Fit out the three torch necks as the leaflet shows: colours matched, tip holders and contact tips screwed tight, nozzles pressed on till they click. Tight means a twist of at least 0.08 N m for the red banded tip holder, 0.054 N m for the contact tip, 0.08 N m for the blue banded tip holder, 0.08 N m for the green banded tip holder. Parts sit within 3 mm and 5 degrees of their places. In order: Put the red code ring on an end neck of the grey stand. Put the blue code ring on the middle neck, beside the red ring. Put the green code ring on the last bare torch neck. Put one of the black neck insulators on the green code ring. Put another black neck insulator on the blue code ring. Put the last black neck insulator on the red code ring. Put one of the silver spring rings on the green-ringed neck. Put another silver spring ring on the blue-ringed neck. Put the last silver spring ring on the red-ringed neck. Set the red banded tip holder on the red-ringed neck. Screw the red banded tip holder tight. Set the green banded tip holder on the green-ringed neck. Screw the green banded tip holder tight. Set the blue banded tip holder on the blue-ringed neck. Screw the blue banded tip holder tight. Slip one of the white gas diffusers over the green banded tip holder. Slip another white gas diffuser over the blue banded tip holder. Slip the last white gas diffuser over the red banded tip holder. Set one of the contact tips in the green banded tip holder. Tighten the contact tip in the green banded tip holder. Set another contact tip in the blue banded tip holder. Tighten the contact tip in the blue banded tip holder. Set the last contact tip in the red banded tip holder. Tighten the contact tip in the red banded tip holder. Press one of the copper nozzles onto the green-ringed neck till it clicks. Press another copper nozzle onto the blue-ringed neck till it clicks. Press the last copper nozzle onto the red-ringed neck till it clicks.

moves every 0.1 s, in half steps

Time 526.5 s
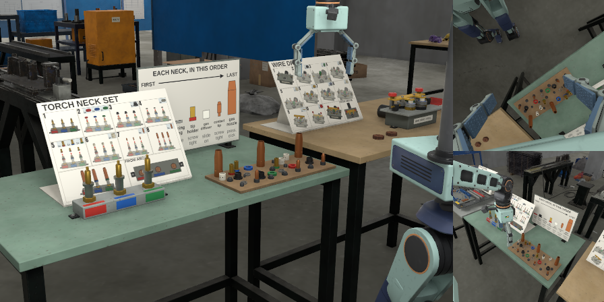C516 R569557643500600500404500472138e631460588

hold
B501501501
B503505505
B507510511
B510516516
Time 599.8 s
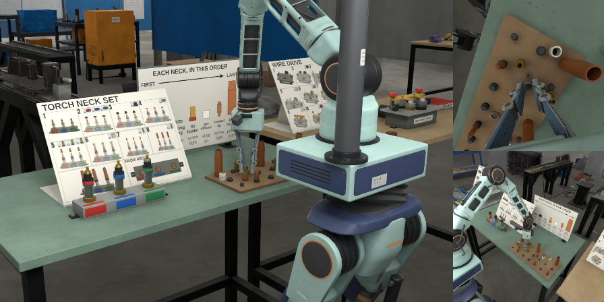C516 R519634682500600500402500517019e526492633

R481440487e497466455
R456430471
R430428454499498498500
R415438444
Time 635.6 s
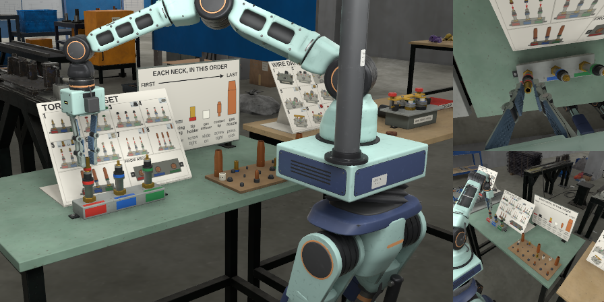C516 R413606609500600500563500578021e496511607

R500500500499440498500
R500500500500478500500
R499500498
R500498500500500500479
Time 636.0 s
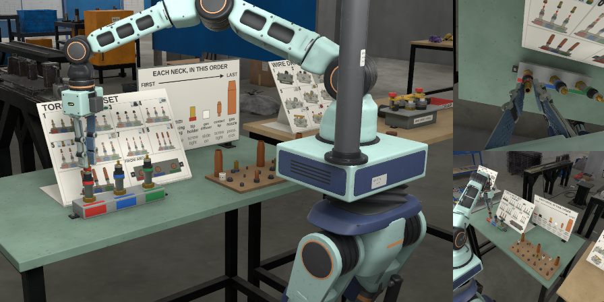C516 R413606609499600500539500592021e497511608

hold
hold
hold
hold
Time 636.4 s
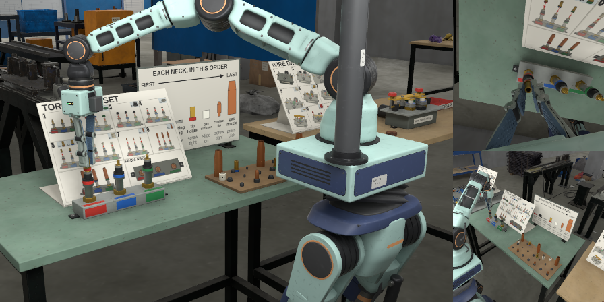C516 R413606609500600500539500592013e496512608

hold
hold
hold
R501500502500548500500
R501500502500594500500
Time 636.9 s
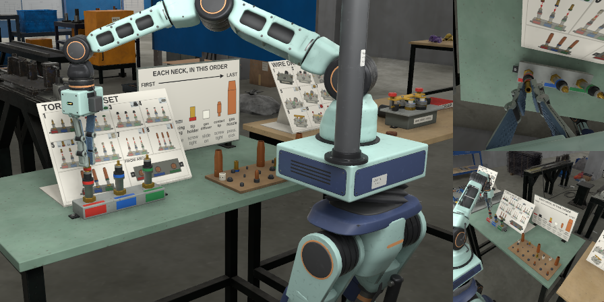C516 R413606609500600500551500586013e496511608

R501500502500612500500
R501500502500612500500
R501500502502610499500
R501500502502608499500
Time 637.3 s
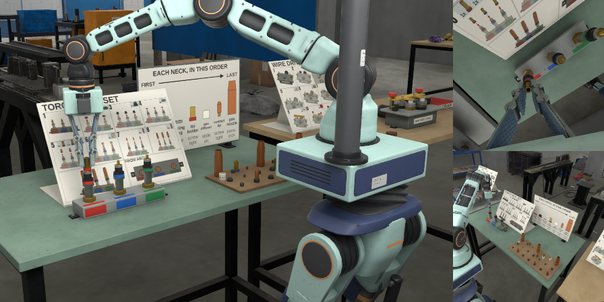C516 R413606609500600499598500521013e496510604

R501500502502612499500
R501500502500610500500
R501500502500610500500
R501498502502610499500
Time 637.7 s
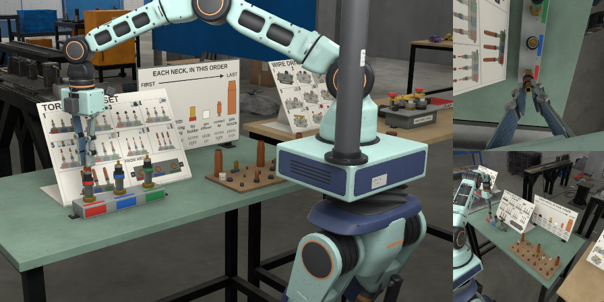C516 R412606609499600499581500442013e495509600

R502498499502610499500
R502498499500610500500
R502498499500612500500e493500471
R502498499499612498500
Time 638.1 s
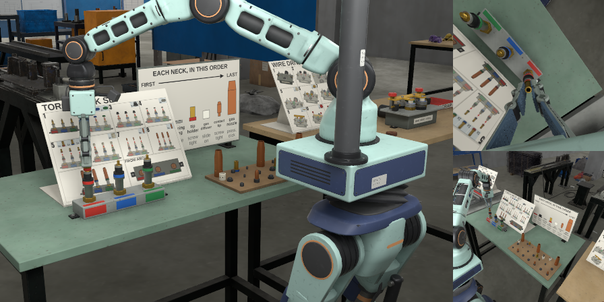C516 R412606609499600500511500401013e495508594

R501498498499610498500
R501498498500608500500
R501498498500610500500
R501498496500612500500
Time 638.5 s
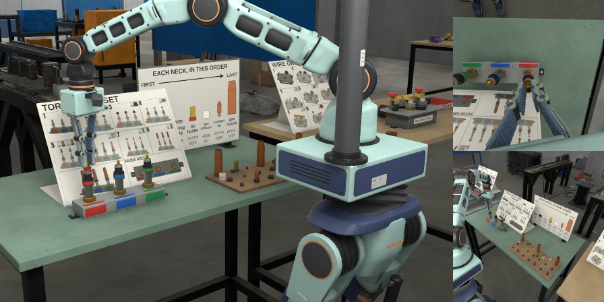C516 R413606610500600500434500425013e494509590

R501498496500610500500
R501498496500608500500
R501498496500608500500
R500498494500608500500
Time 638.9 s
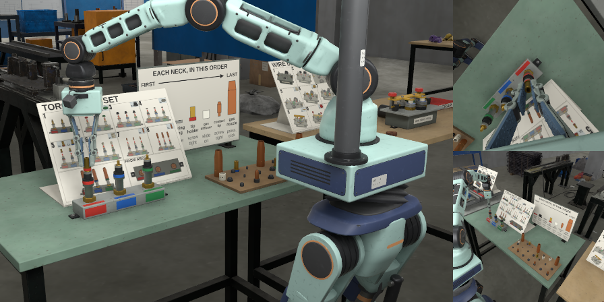C516 R413606610500600500400500497013e493510585

R500498494500612500500
R498498494498610501500
R498498494498610501500
R498498492500602500510e496510474
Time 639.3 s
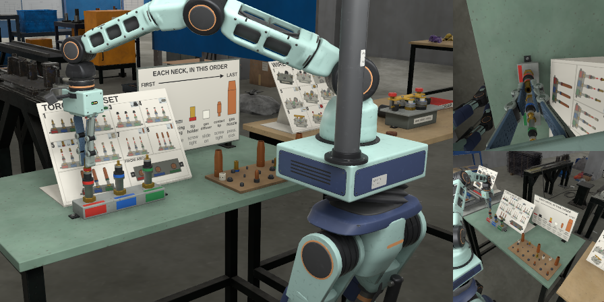C516 R413607610500600500431500572013e492511582

R498498492500564500508
R498498494
hold
R501502502500492500500
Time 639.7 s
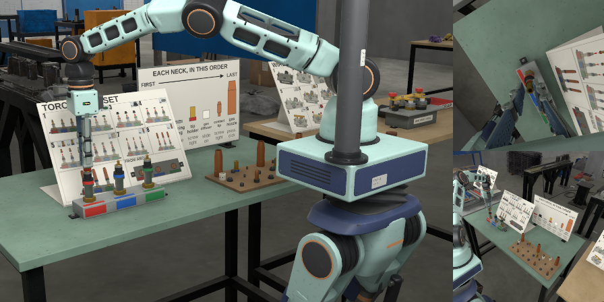C516 R413606609500600500454500589021e492512579

R500500500500458500500
R500500500500420500500
R501500502500402500500
R501500502500396500500
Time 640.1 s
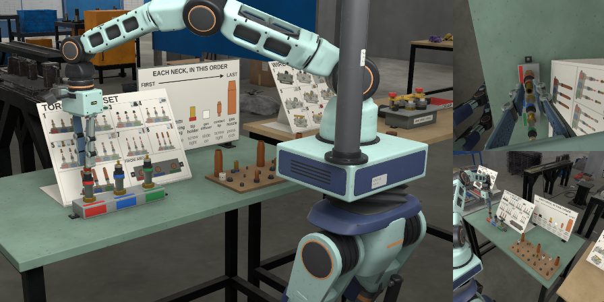C516 R413606609500600500417500556021e492511582

R501498502500396500500
R500500500500398500500
R500500500500400500500
R500500500500400500500
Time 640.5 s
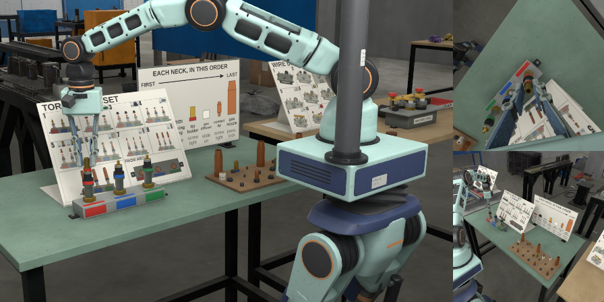C516 R413606609500600500402500481021e493510586

R501500502500398500500
R500500500500398500500
R500500500500400500500
R500500500499398498500
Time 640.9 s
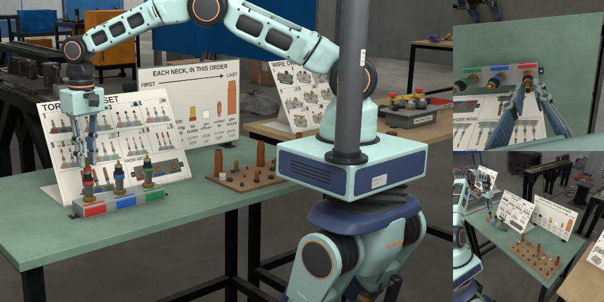C516 R413606609499600500442500418021e494508590

R501500502499398498500
R501502502500398500500
R500500500500396500500
R500500500500400500500
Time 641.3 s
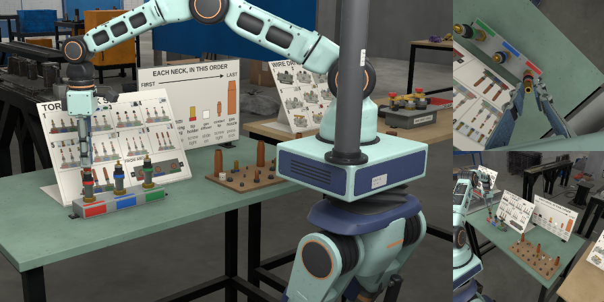C516 R413606609500600500516500401021e494509595

R500502500500400500500
R502500501500398500500
R502500501500398500500e502500514
R501500502500398500500
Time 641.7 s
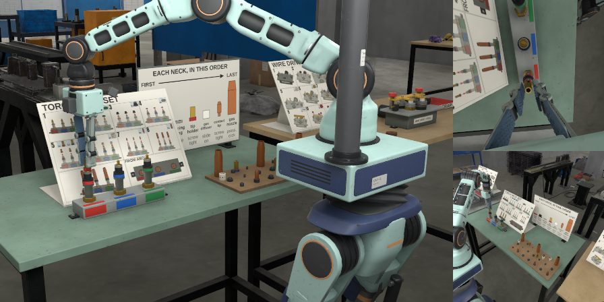C516 R413606609500600500580500440021e495509599

R500502500500398500500
R500500500500398500500
R500500500500400500500
R501500502500400500500
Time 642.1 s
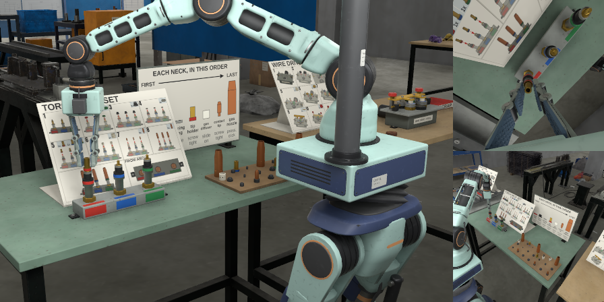C516 R413606609500600500599500512021e496509603

R501500502500396500500
R500500500500396500500
R500502500500398500500
R500502500500404500500
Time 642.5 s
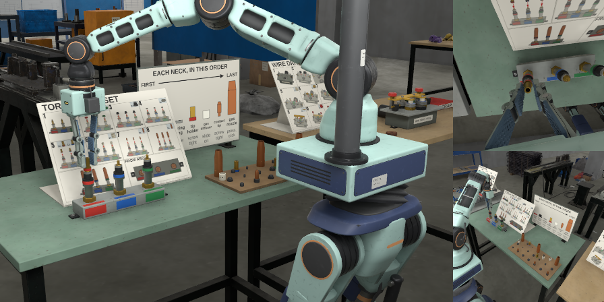C516 R413606609500600500562500579021e496511607

R500500500500442500500
hold
R500500500500498500500
R500500500500500500479
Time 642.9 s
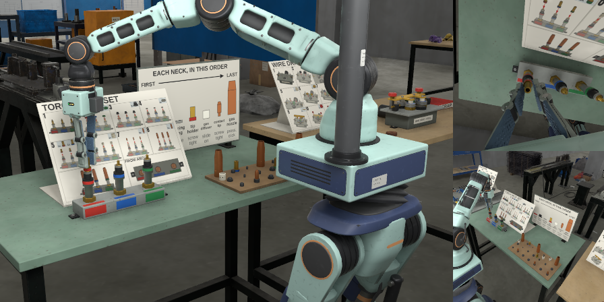C516 R413606609500600500539500592021e497511609

hold
hold
hold
hold
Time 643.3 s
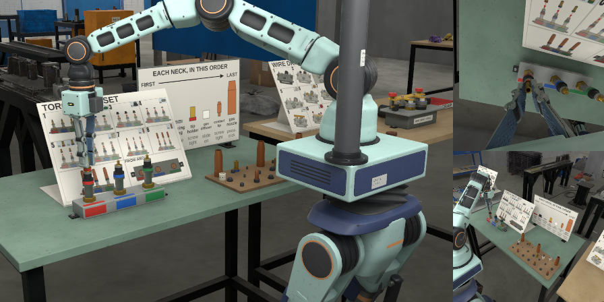C516 R413606609499600500539500592013e497511609

hold
hold
hold
R501500502500546500500
R501500502500592500500
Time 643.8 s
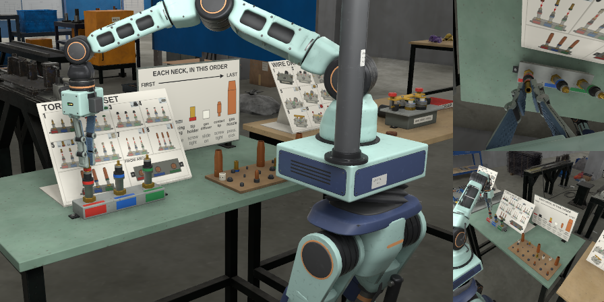C516 R413606609499600500551501586013e497511608

R501498502500608500500
R501498502500610500500
R501498502502612499500
R501498502502610499500
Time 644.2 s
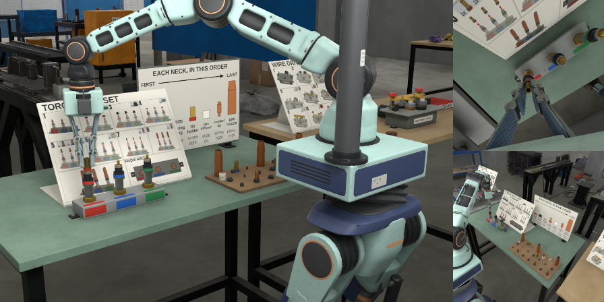C516 R413606609499600500598501522013e496510604

R501498502500610500500
R501498502500610500500
R501498502502608499500
R500498500500612500500
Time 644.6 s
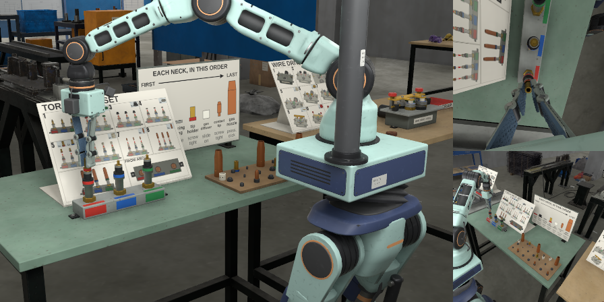C516 R412607609499600500582500443013e495509600

R502498499500610500500
R502498499499610498500
R502498499499608498500e493502471
R502498499500610500500
